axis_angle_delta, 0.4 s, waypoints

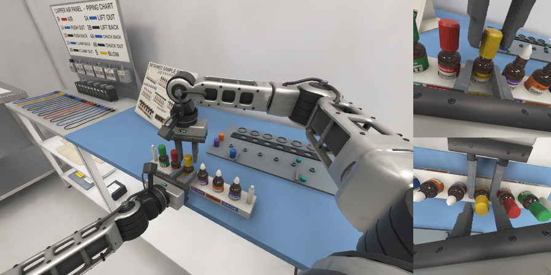R 459 -219 102, 0 0 -100, 69 72 0, 33. L 457 -216 46, 42 -89 -17, -91 -43 0, 32. Base. Camera 113 -50 422, 69 -47 -55, -57 -82 0

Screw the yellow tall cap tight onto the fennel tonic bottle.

right position: 0.0 0.0 0.0; rotation: 0.07 -0.06 -1.00 0.2; gripper: 2.5
left position: 0.0 0.0 0.0; gripper: 0.0
base: 0.0 0.0 0.0
